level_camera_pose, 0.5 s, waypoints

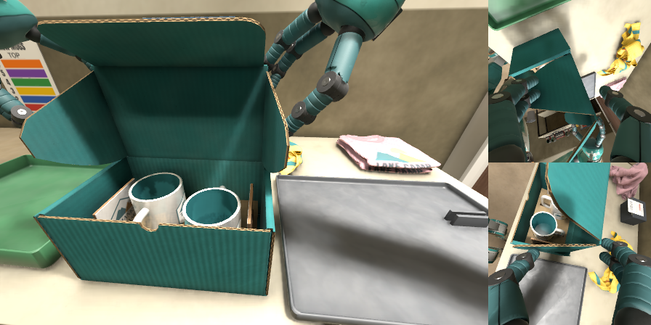R 45 39 249, -55 81 20, -16 -33 93, 93, tips 0 -56 146, 12 55 147, -12 55 146. L -236 49 276, 55 83 9, 35 -33 88, 93, tips 0 55 146, 12 -55 147, -12 -54 147. Base. Head 6 29. Camera 279, 0 48 88, 100 0 0
R511510312445581520484467593093t500500500i500500500m500500500 L441512319555583509535467588093t500500500i500500500m500500500 B500500500 E500500

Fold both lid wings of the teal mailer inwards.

R506512307445579526484460590094t500499500 L447513313557581514535461585094i500501500m500499500
